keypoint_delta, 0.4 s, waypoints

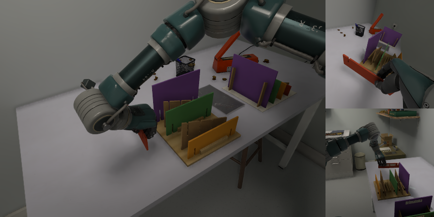R -84 424 456, -9 95 30, 82 -10 56, 1, tips 15 37 124, 21 55 125, 4 52 126, -13 49 122, -28 50 110. Base. Camera 544, -2 61 79, 100 4 0

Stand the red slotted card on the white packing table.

R500560501503500501495501496t500507498i499497498m500499499r500500500l500500500 B500500500
